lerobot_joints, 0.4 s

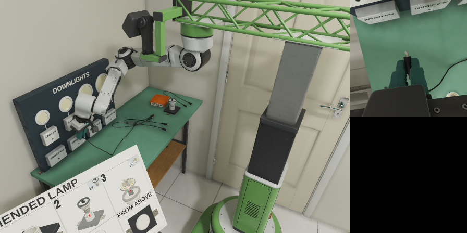R joints -3 81 -112 108 55 -80 115, 729 385 201, 35 3 -94, 8 -100 0, 11. Torso joints 593. Base. Camera -165 960 961, 44 -71 -55, -84 -54 2
{"j1.pos": -2.6, "j2.pos": 81.2, "j3.pos": -112.4, "j4.pos": 107.5, "j5.pos": 54.5, "j6.pos": -79.8, "j7.pos": 114.8, "grip.pos": 12, "t1.pos": 592.5, "forward.pos": 0.0, "left.pos": 0.0, "turn_left.pos": 0.0}

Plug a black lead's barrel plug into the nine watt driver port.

{"j1.pos": -7.7, "j2.pos": 73.4, "j3.pos": -117.2, "j4.pos": 88.1, "j5.pos": 49.9, "j6.pos": -68.2, "j7.pos": 108.4, "grip.pos": 0, "t1.pos": 593.3, "forward.pos": 0.0, "left.pos": 0.1, "turn_left.pos": 0.0}
